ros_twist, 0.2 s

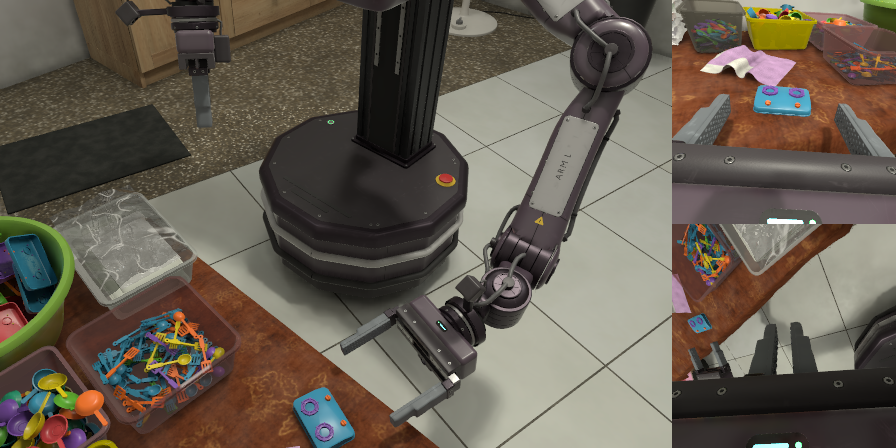R 485 73 219, 25 27 -93, -55 -75 -37, 13. L 560 466 40, 94 -30 -17, -30 -95 0, 105. Camera 873 673 647, -55 -48 -68, -67 74 2

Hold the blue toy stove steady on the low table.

right_twist: {linear: {x: 0.000, y: 0.000, z: 0.000}, angular: {x: 0.00, y: 0.00, z: 0.00}}
right_gripper: {position: 0.013}
left_twist: {linear: {x: 0.090, y: -0.026, z: -0.071}, angular: {x: 0.03, y: 0.03, z: -0.05}}
left_gripper: {position: 0.105}
